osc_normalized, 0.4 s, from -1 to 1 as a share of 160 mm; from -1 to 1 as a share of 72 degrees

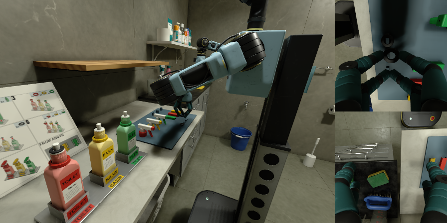R 348 -349 254, 0 0 -100, 0 100 0, 112, tips 19 -66 131, 19 66 131, -19 66 131, -19 -66 131. L 333 5 67, 1 0 -100, 100 4 1, 21, tips 19 19 131, 19 -19 131, -19 -8 129, -19 4 129. Base. Camera 70 795 376, 39 -86 -34, -90 -43 4

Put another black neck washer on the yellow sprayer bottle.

[0.000, 0.003, 0.001, 0.000, 0.000, 0.000, -1.00, 0.000, 0.000, 0.000, 0.000, 0.000, 0.000, 0.000, 0.000, 0.000, 0.000, 0.000, 0.000, 0.086, 0.533, 0.243, 0.000, 0.000, 0.000, 0.89, 0.000, 0.000, 0.000, 0.000, 0.000, 0.000, 0.000, 0.000, 0.000, 0.000, 0.000, 0.000, 0.000, 0.000, 0.000]
